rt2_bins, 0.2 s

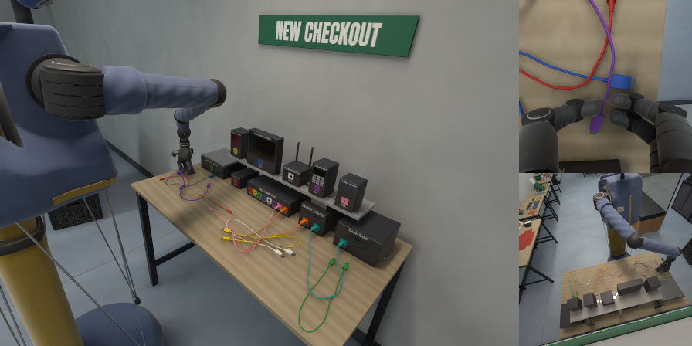R 707 262 5, 0 0 -100, 16 99 0, 13, tips 0 -19 158, 15 16 159, -15 17 159. Base. Camera -145 -1050 787, 68 58 -45, 67 -74 6

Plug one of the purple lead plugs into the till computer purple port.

0 128 128 132 128 128 128 188 128 125 128 128 131 128 128 131 128 128 128 128
